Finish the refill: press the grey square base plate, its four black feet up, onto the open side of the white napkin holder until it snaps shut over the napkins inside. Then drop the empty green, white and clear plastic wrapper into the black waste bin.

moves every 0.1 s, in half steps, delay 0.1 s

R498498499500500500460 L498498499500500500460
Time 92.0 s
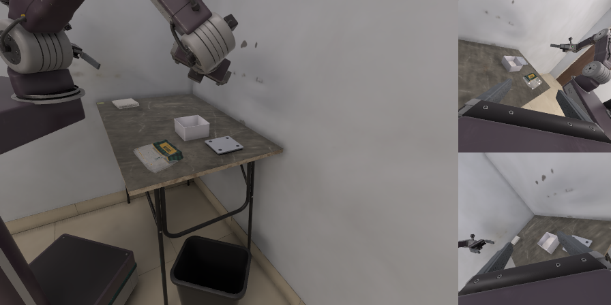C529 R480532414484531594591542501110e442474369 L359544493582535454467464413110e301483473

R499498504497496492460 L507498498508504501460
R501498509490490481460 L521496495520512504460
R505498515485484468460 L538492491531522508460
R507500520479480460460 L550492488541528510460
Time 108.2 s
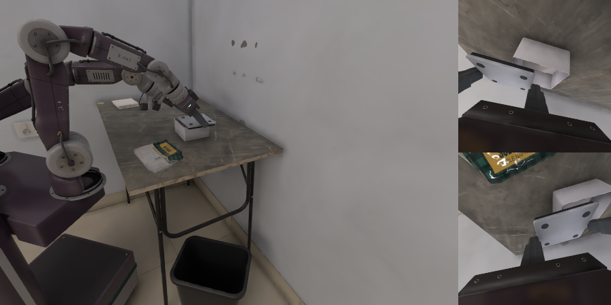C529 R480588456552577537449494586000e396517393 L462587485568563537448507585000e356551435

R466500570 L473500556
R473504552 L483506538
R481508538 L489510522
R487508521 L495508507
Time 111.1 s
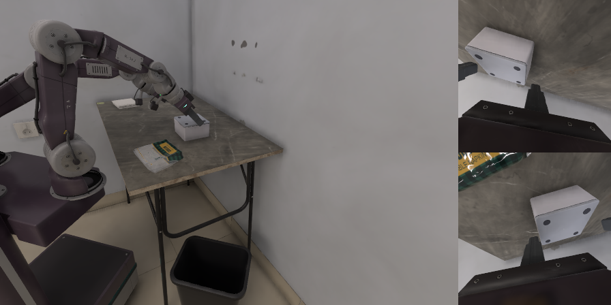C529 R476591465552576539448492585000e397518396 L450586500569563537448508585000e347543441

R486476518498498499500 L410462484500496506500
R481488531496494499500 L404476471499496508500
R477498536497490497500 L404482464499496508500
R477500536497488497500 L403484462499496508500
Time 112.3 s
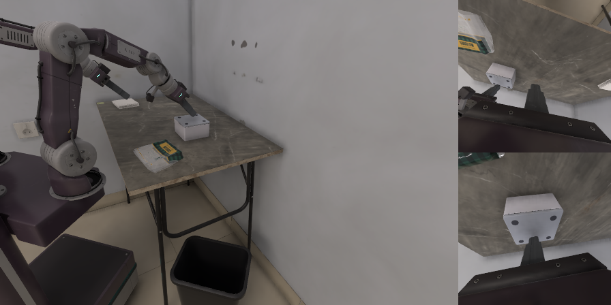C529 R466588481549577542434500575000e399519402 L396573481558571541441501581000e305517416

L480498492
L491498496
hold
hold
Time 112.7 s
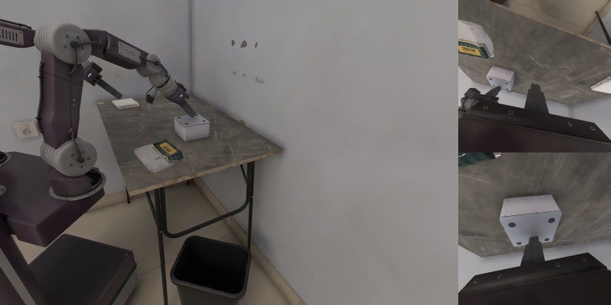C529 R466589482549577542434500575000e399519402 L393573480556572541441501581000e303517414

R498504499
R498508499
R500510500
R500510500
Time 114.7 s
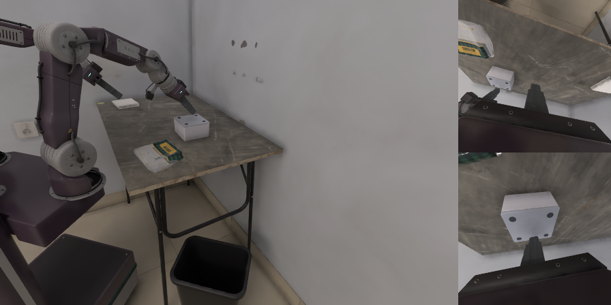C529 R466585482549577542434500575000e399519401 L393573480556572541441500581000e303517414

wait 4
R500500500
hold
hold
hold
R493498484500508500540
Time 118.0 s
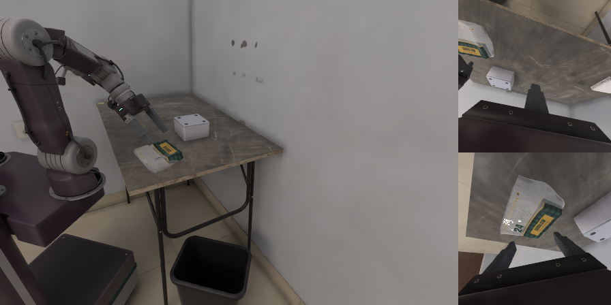C529 R443595430563576486522500598094e389518382 L392573480556572541441500581000e303517414

R504556495500504500500
R501552496
R501542498
R498530499
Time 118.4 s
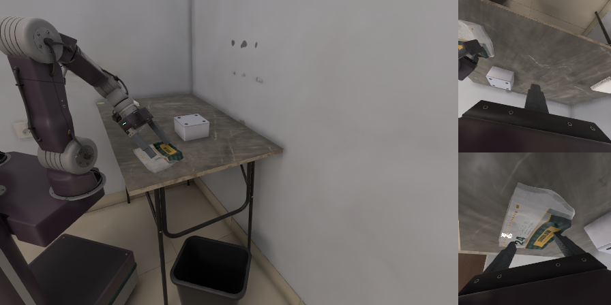C529 R444605429563576484524500597094e390517388 L393573480556572541441500581000e303517414

R497520501
hold
hold
R500504500
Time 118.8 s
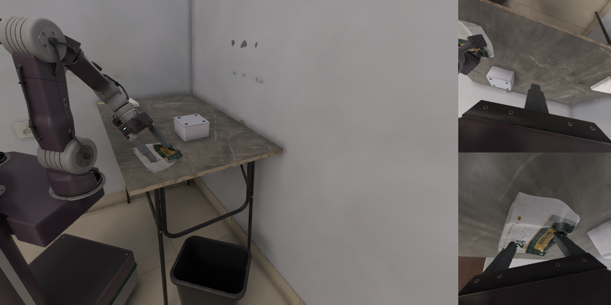C529 R444608429563576485524500597094e391517391 L392573480556572541441500581000e303517414

hold
R500504500501500503490
R500504500501502503490
R500504500499502502490
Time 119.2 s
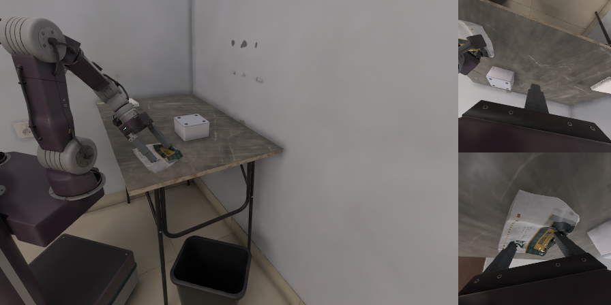C529 R444608429562577484524500597085e391517391 L392573480556572541441501581000e303517414

R500504500500500500490
R500504500500498500490
R500504500499500502490
R502504501501500503490
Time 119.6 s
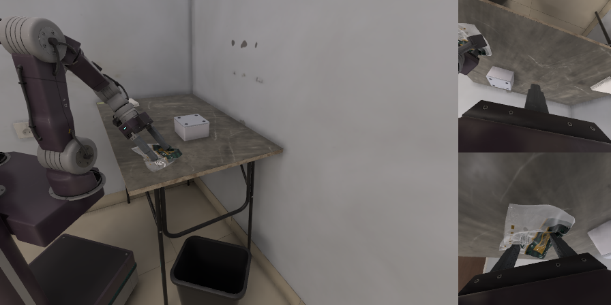C529 R444608429563576484524500597066e391517391 L392573480556572541441501581000e303517414

R502504501502500501490
R500504500500500500490
R500504500500500500490
R501504503499500502490
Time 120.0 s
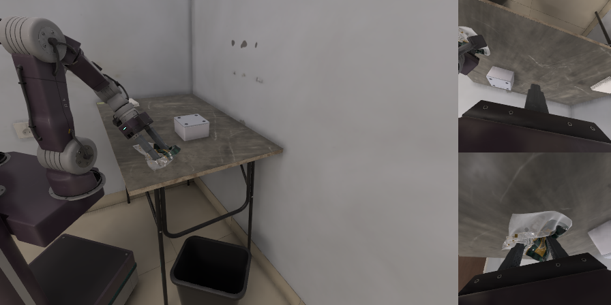C529 R444608429563576484524500597046e391517391 L392573480556572541441500581000e303517414

R501504503499500502490
R500504500502500501490
R501504498502500501490
R500504500500500500490
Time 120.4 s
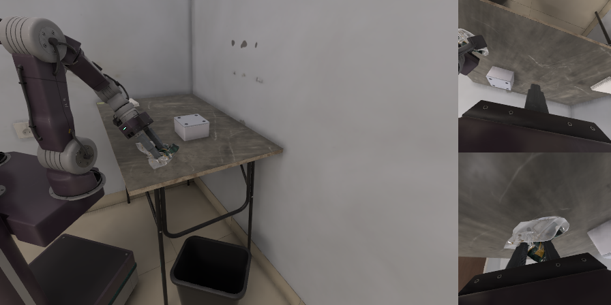C529 R444608429563576485524500597027e391517391 L392573480556572541441501581000e303517414

R501504503499500502490
R501504503499500502490
R500504500500500500491
R500504500500500500492
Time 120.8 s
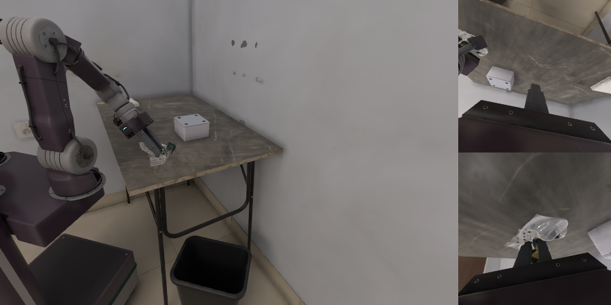C529 R444608429563576484525500597008e391517391 L392573480556572541441500581000e303517414

hold
R502504501501500503495
hold
R500500500
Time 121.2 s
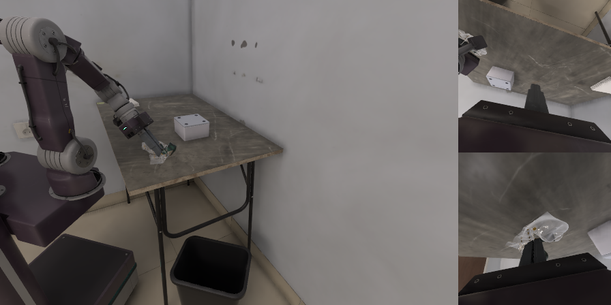C529 R444608429562577484524500597002e391517391 L392573480556572541441501581000e303517414

R500482500500500500500
R502456501
R503428499
R510410497500504500500
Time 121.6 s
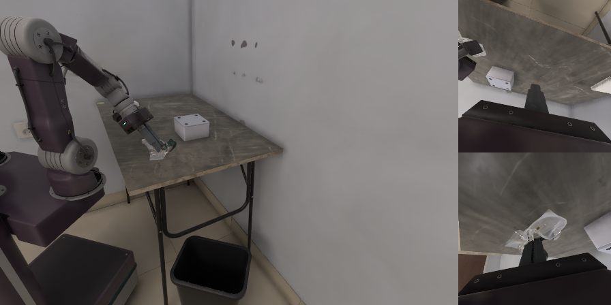C529 R444600429562577485524500597002e390517385 L393573480556572541441501581000e303517414

R537406493498512499500
R567414488498520499500
R595446477497520501500
R613480465498516506500
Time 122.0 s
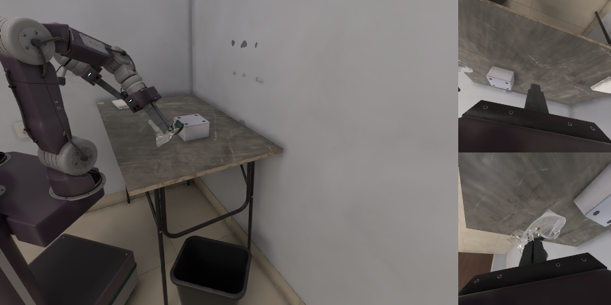C529 R457584427558579478535501594002e389517386 L392573480556572541441501581000e303517414

R618498452498510510500
R613502443500506515500
R606504434502502516500
R600506426503502514500
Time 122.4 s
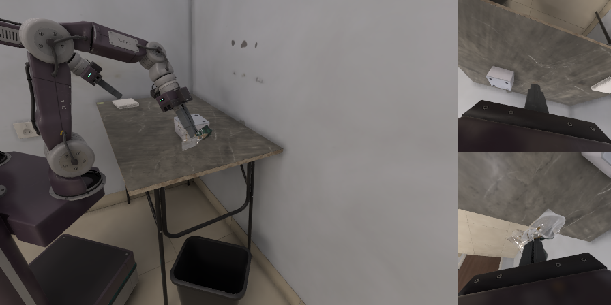C529 R481585416546585476539505592002e398518395 L393573480557572541441501581000e303517414

R593512416503502514500
R587522412503500514500
R576544412504498512500
R563564417504496512500
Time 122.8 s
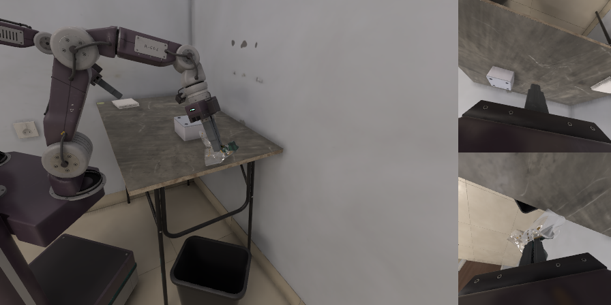C529 R500590398536591479539506592002e414521396 L393573480557572541441501581000e303517414

R546588432506490513500
R531606450507486516500
R515620472507480516500
R504626489509474514500
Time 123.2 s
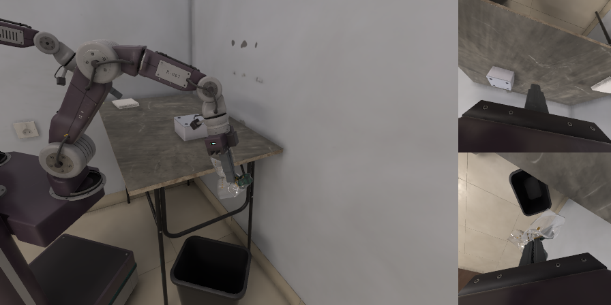C529 R507608388527595485531506595002e425526393 L393573480556572541441501581000e303517414

R498628499509470514500
R495628502509470516500
R494628504507474514500
R494628504508478512500
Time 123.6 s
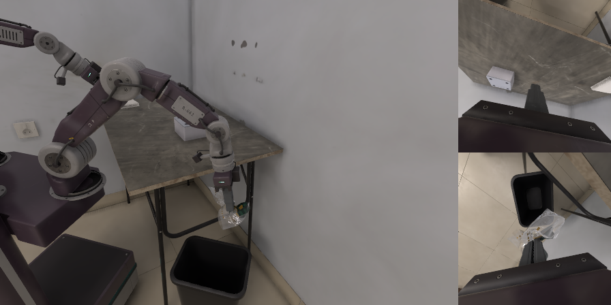C529 R507639387517599496508502600002e442538390 L393573480556572541441501581000e303517414

R495626502506486507500
R498622499
R498612499
R497598501
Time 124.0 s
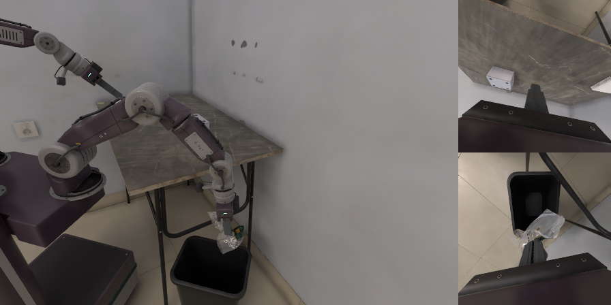C529 R507665387513599500502500600002e453552388 L393573480556572541441501581000e303517414

R497582501
R497568501
R497552501
R499536502
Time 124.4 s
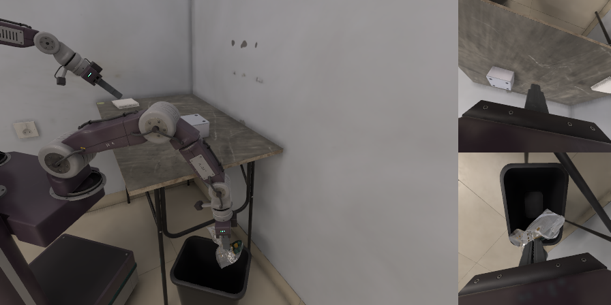C529 R506679388513599500502500600002e457561388 L393573480556572541441500581000e303517414

R500518500
hold
hold
R497498501
R497498501500500500540 L497500501500500500540
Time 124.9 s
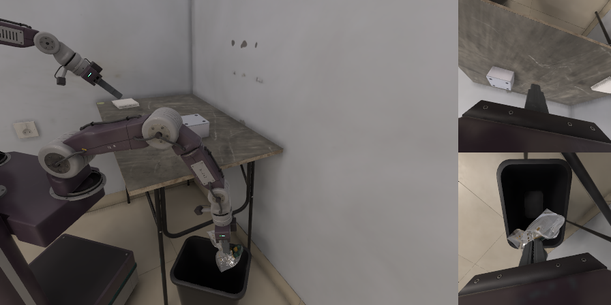C529 R507683388514599500502500600002e458565388 L393573480556572541441500581000e303517414

R497498501500500500540 L497500501500500500540
R498498499500500500540 L497500501500500500540
R500498500500500500540 L498498499500500500540
R500498500500500500540 L498498499500500500540
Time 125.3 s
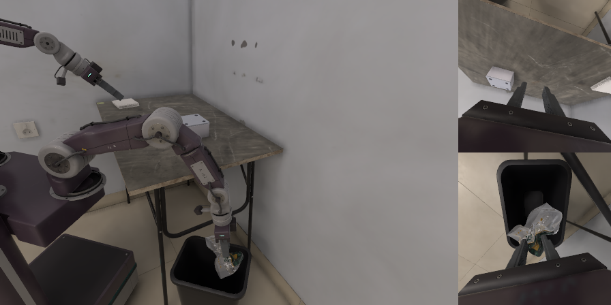C529 R506683388514599500502500600044e458565388 L393573480556572541441500581058e303517414

R499498502498500499540 L500498500500500500540
R498498499498500499537 L499500502500500500530
hold
hold
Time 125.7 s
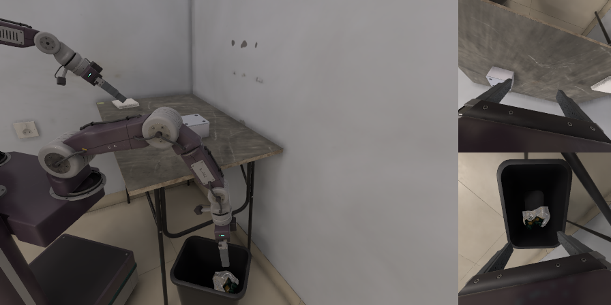C529 R506683388514599499502500600110e458565389 L393573480556572541441500581110e303517414

hold
R497494501
R494478498
R488460491
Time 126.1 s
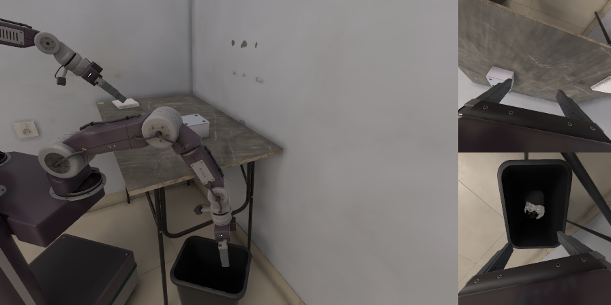C529 R506681387514599499502501600110e458563389 L393573480556572541441500581110e303517414

R481438482
R477422478
R473414476
R471412476
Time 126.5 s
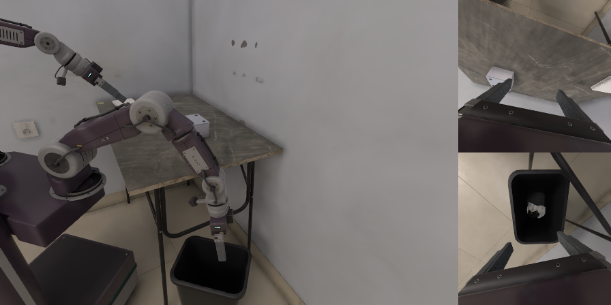C529 R502666383515599499502500600110e451550386 L393573480556572541441500581110e303517414

R473418476
R475428477
R480442481
R484456485
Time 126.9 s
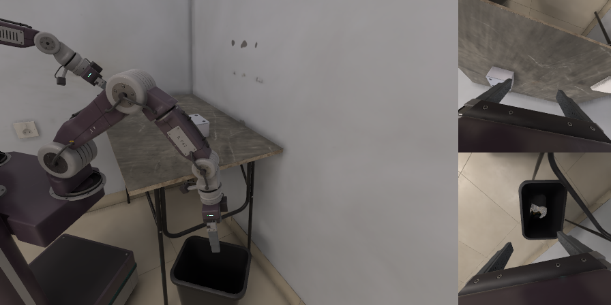C529 R497651378515599499502500600110e442539384 L393573480556572541441500581110e303517414

R490474492
hold
hold
hold
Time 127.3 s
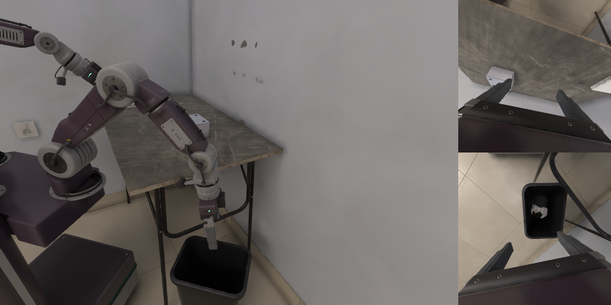C529 R496648377514599499502500600110e440537383 L393573480556572541441500581110e303517414

hold
hold
hold
hold
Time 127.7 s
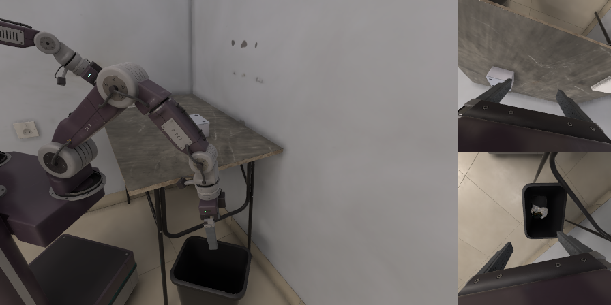C529 R496648377514599499502500600110e440537383 L393573480556572541441500581110e303517414

hold
hold
hold
hold
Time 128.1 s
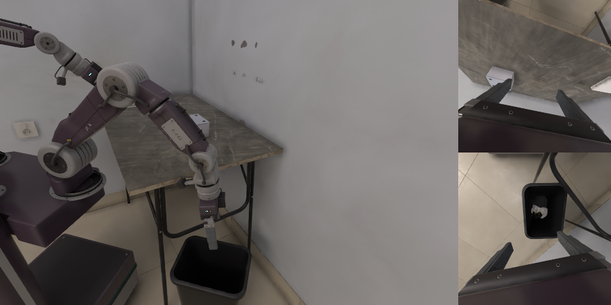C529 R496648377514599499502500600110e440537383 L393573480556572541441500581110e303517414

done
